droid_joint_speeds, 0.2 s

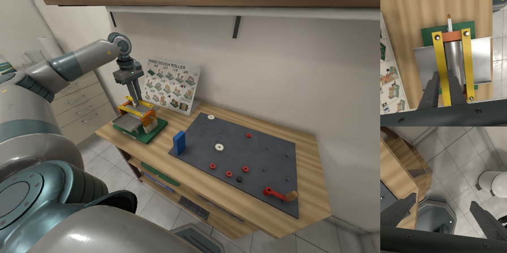R joints 72 80 -49 127 -78 110 -88, 405 -444 185, 0 0 -100, -69 -72 0, 128. L joints 97 79 -83 99 -87 104 -69, 503 571 171, 0 1 -100, -100 0 0, 19. Torso joints 616. Base. Head 29 44. Camera 125 40 545, 63 35 -70, 49 -87 0

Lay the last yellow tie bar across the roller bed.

[0.00, 0.00, 0.00, 0.00, 0.00, 0.00, 0.00, 0.00, -0.07, 0.02, -0.03, 0.03, -0.03, -0.10, 0.00, 1.00, 0.000, 0.000, 0.000, 0.00, 0.00, 0.00]
